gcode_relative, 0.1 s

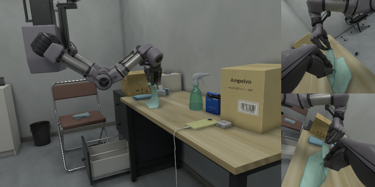R 614 -63 909, -3 20 -98, 24 95 19, 0, tips 13 37 125, 21 51 126, 5 52 125, -11 47 121, -28 48 110. L 613 57 907, -3 -20 -98, -23 95 -19, 0, tips 14 -37 125, 21 -50 126, 5 -54 125, -11 -46 121, -28 -48 110. Base. Camera 360 -1380 1108, 13 97 -19, 99 -14 -6

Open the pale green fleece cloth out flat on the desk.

T1 G91 G1 X5.4 Y0.1 Z17.9 A1.0 B0.1 C-1.1 S0.0
T2 G91 G1 X5.7 Y1.4 Z17.8 A-1.2 B0.1 C1.3 S0.0
